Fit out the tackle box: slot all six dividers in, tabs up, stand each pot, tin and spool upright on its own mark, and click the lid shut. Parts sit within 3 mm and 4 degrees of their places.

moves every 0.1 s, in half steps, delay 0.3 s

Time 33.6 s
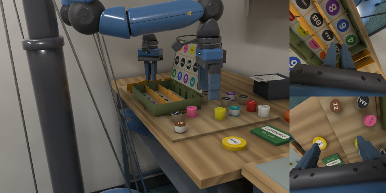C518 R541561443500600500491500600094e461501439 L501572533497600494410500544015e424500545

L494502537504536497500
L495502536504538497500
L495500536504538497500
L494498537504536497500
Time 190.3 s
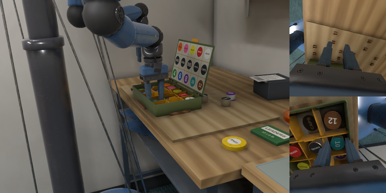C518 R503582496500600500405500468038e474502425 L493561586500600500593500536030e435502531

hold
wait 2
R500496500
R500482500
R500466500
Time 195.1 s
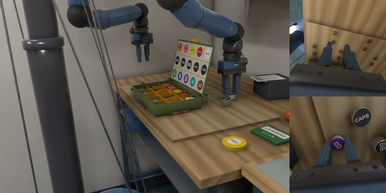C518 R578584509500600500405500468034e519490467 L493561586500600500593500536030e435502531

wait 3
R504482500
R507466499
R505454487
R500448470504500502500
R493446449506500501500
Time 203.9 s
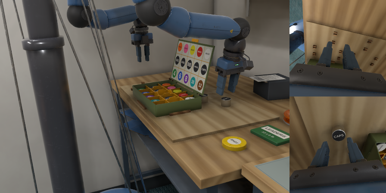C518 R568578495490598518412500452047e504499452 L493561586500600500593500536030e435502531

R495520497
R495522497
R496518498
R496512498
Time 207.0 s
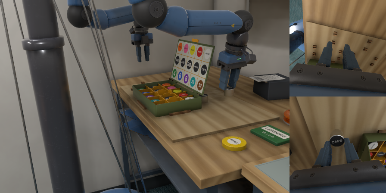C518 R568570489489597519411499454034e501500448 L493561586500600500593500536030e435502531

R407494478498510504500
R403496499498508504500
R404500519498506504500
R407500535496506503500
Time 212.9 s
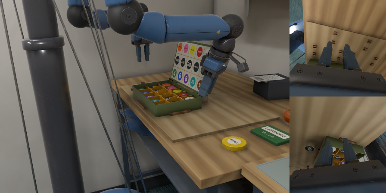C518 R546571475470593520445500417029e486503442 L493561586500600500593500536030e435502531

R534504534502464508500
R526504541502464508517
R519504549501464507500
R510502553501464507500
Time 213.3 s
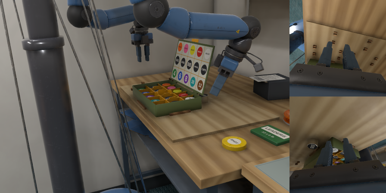C518 R554572478460591514467500406029e503500447 L493561586500600500593500536030e435502531

R500498556502464505500
R487496559501464503500
R477496560499462502500
R471500555500466500500
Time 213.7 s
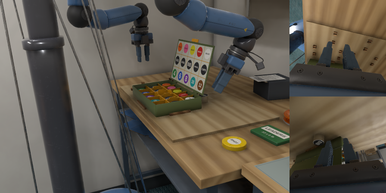C518 R558573489452588502494500400029e518493457 L493561586500600500593500536030e435502531

R468506547500472500500
R472516531500480500500
R483522516502490501500
R489520503
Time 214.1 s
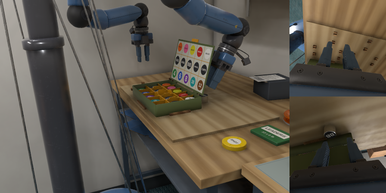C518 R553573503452587487525500403046e522488468 L493561586500600500593500536030e435502531

R496510500500500500500
hold
hold
R498510499
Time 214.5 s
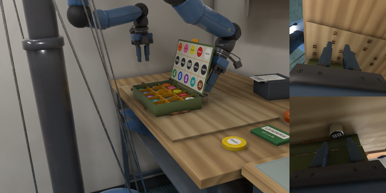C518 R549577506452586484532500405046e522486473 L493561586500600500593500536030e435502531

R496520498
R495522497
R496518498
R498510499
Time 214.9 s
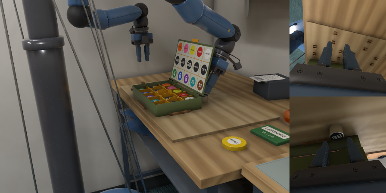C518 R549579506452586484532500405046e523485473 L493561586500600500593500536030e435502531

hold
R500500500
R498500499500500500460
R500500500500500500460
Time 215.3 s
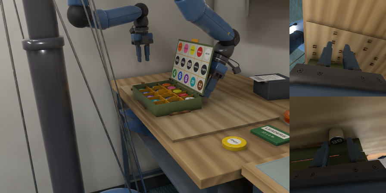C518 R548582505452586484532500405046e526482476 L493561586500600500593500536030e435502531

R500500500500500500460
hold
R499500497500500500464
hold
hold
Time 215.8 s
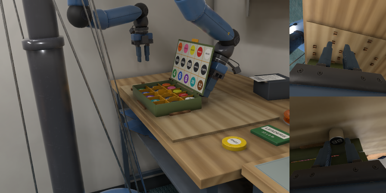C518 R548582505452587484532500405036e526482476 L493561586500600500593500536030e435502531

hold
R506482501
R513460500500502500500
R525440491499510502500
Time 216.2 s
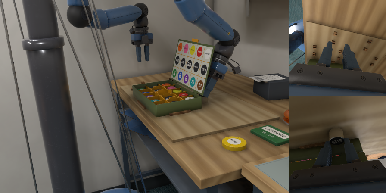C518 R548582505452587484532500405034e526483475 L493561586500600500593500536030e435502531

R536428478497520505500
R541434465496528507500
R537450456496532507500
R525470452497534505500
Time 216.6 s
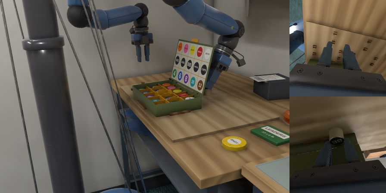C518 R553572504451586486526500404034e522487471 L493561586500600500593500536030e435502531

R511488449498534504500
R496504448499536502500
R487512448498536499500
R476516451498536499500
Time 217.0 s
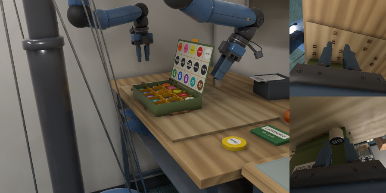C518 R559563494446584498502498400034e523489463 L493561586500600500593500536030e435502531

R467514455498536499500
R461508463498534499500
R453502473498534499500
R448498484497536501500
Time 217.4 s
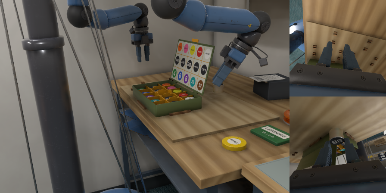C518 R556565483447584512474498403034e515495453 L493561586500600500593500536030e435502531

R445494493497536501500
R443492509497536501500
R441494525497536501500
R440496545497534501500
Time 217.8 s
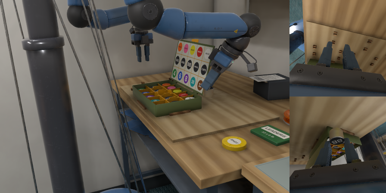C518 R545566478453585524449496414034e499501445 L493561586500600500593500536030e435502531

R441498564500534500500
R443498578500536500500
R443498585497536501500
R444496588497534501500
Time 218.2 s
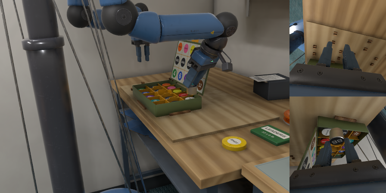C518 R532565485461585534428494431034e482503441 L493561586500600500593500536030e435502531

R445496586499534502500
R450502578499530502500
R460510563500524500500
R476522541500516500500
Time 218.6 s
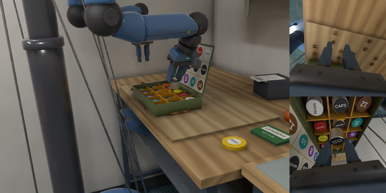C518 R521564501470586540414493450034e472503435 L493561586500600500593500536030e435502531

R489530521
R497532510502502501500
R501530503
R500520500
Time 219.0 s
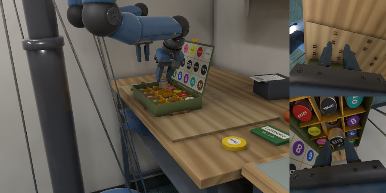C518 R512568515477586545406492467034e472502431 L493561586500600500593500536030e435502531

R500506500498500499500
hold
hold
R500508500
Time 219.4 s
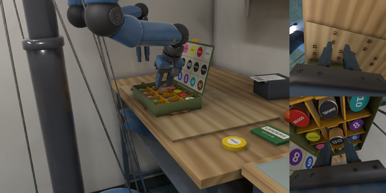C518 R512573516477586546406492468034e473502432 L493561586500600500593500536030e435502531

R500518500
R500518500
R502514501
R503508499
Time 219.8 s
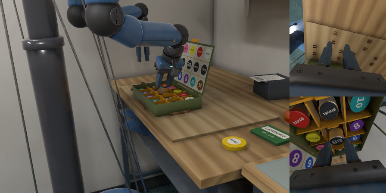C518 R512574516477586545406492468034e473503432 L493561586500600500593500536030e435502531

R504502500
R504504502502500496500
R502506501504500493509
R500510500503500490500
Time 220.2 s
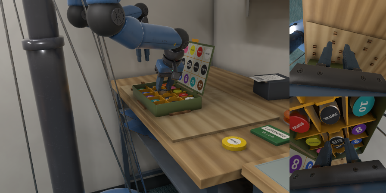C518 R512577516477586545406492468034e474503433 L493561586500600500593500536030e435502531

R498512499503500490500
R500508500502500492500
R500504500
R500500500
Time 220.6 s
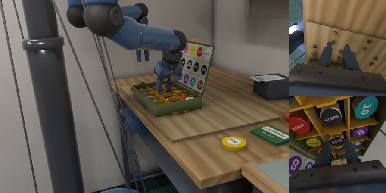C518 R512578516481587546405497468034e473502432 L493561586500600500593500536030e435502531

hold
hold
hold
hold
hold
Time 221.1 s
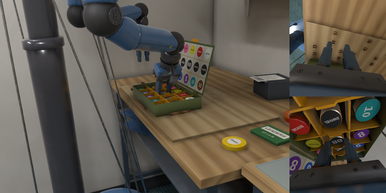C518 R512579516484587547405500467035e472502431 L493561586500600500593500536030e435502531

R502502501
hold
hold
hold
R502500501500500500510
R502500501500500500506
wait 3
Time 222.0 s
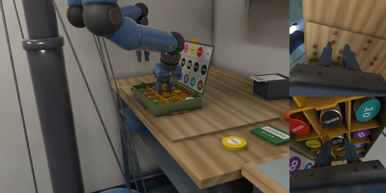C518 R512580516484587547405500467035e472502431 L493561586500600500593500536030e435502531

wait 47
R502500501500500500493
hold
hold
hold
hold
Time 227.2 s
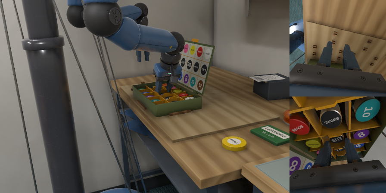C518 R512580516484587547405500467036e472502431 L493561586500600500593500536030e435502531

hold
R498490499500500500471 L505496491498500499471
R498474499 L514492478
R503462495 L523490465490502497500
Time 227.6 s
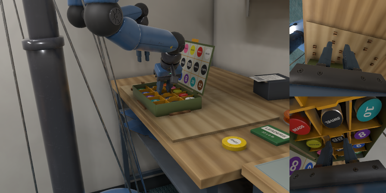C518 R512580516484587547405500467029e473502431 L493561586500600500593500536030e435502531

R510456489498500499500 L528488456479506493500
R523456474495502497500 L530486452472508489500
R541456452491502495500 L531486451470508489500
R554458436488502493500 L532486452469506490500
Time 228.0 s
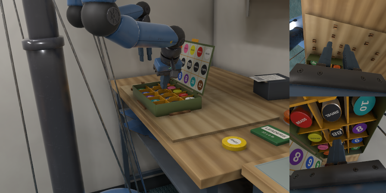C518 R513573515484587547405500467000e471502430 L497559581502600495594500535024e435502532

R559460427486502493500 L530486452467508489500
R561460424484504492500 L527486453467508489500
R563460425484504492500 L529484454468508492500
R565458428485502490500 L532484453470508493500
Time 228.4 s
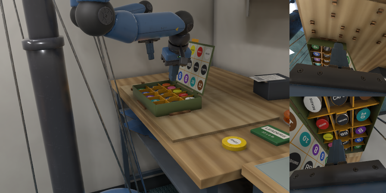C518 R522564504488591541405502469000e468502430 L504556570509596472595500530000e437502535

R570456433482502491500 L532484453470506493500
R576456443482502491500 L529488459478504495500
R580456456482500491500 L526494468488502496500
R582456478482500491500 L517498480
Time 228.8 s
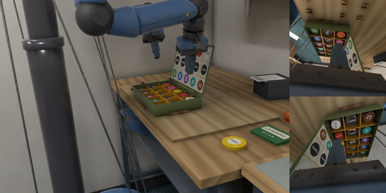C518 R536554488496595531404505471000e467502433 L511553560512586450597500524000e441503538

R583456501484500492500 L506500492
R576458520484498492500
R566460537487498491500
R547468548489498492500
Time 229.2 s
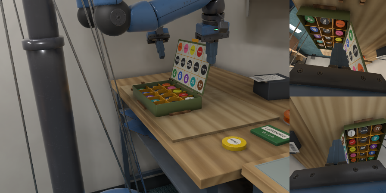C518 R554545481502598519405508471000e478503439 L515552553513581443598500522000e443503540

R524480549490500493500
R503494549493500492500
R484502552495498493500
R472504549496500495500
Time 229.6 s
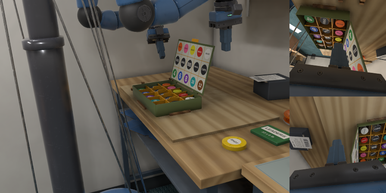C518 R566537489508599509406511469000e493502447 L515552554513581443597500522000e443503540

R474504536497500496500
R483502523
hold
hold
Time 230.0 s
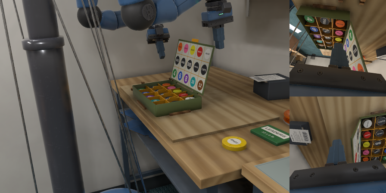C518 R563537499512599505406513468000e494501450 L515552554513581443597500522000e443503540

hold
hold
hold
hold
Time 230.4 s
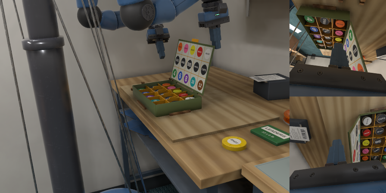C518 R561538502513599505406514468000e494502451 L515552554513581443597500522000e443503540

hold
R485494494
R470490489
R463490489
R459490492
R456490497
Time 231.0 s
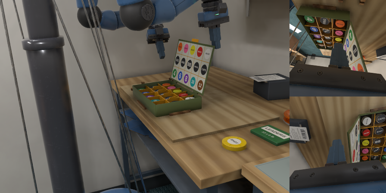C518 R560537501513599505406514468000e493502450 L515552554513581443597500522000e443503540

R452494502
R445498505
R440500507 L498500499
R434504506 L481504492
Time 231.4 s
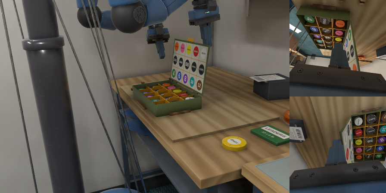C518 R551535499513599505406514468000e487503446 L515552553513581443597500522000e443503540

R429510506499500502500 L464510488
R426516508 L454514485
R423524509500500504500 L452520484500502500500
R422534511498500508500 L454528485500506500500
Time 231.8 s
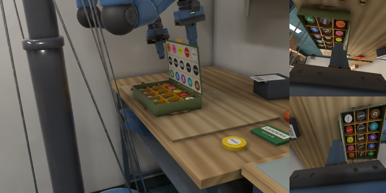C518 R538535500513599505406514468000e481503441 L514553553513581443597500522000e442503539

R425542514497500510500 L456534486500512500500
R428548516497500510500 L459540487500514500500
R433556516498500508500 L463544489499514502500
R438562519500500509500 L469548490500516500500
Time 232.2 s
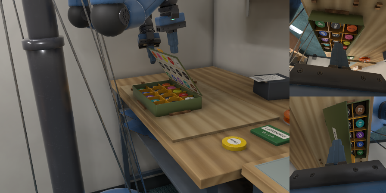C518 R521540502511599503406511468000e476503434 L503557549512581442598500520000e435502533

R444564520499500511500 L473548490500516500500
R457556518498500508500 L479544493500512500500
R469548515499500506500 L485536494500510500500
R480544508 L490532497502508501500
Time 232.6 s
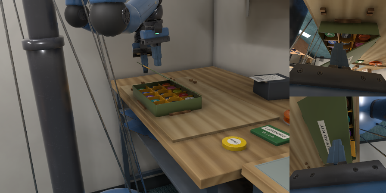C518 R506553506505600501405505468000e477503430 L495567547506581441600500509000e433501531

R487542500 L492528498500508500500
R488536496 L496520503500506500500
R493530496 L497512505
R496526498 L498506508500502500500
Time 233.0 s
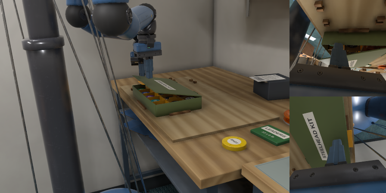C518 R499564509500600500405500468000e478503432 L491576546501581441600500501000e434501531

R496522498 L500504509
R498520499 L498502512
R498520499 L497502514
R499518502 L496500516
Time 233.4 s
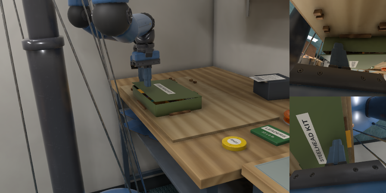C518 R497572508500600500405500468000e478503431 L491579547499581441600500498000e436502533

R500516500 L494500515
R500516500
R500520500 L501500503
hold
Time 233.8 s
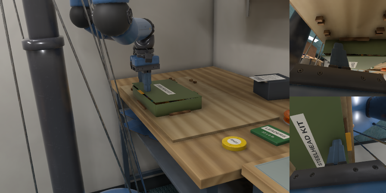C518 R497576508500600500405500468000e478503432 L490580550499581441600500498000e437502533

R500512500
hold
hold
hold
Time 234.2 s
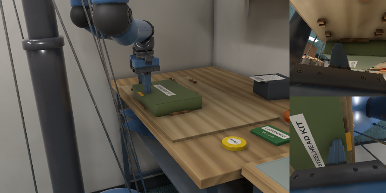C518 R497577508500600500405500468000e478503432 L490580551499581441600500498000e438502534

hold
L501498503
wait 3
R500496500 L500492513
R503476499500500500540 L498480526503500499540
R507446495500500500540 L500464538509500500540
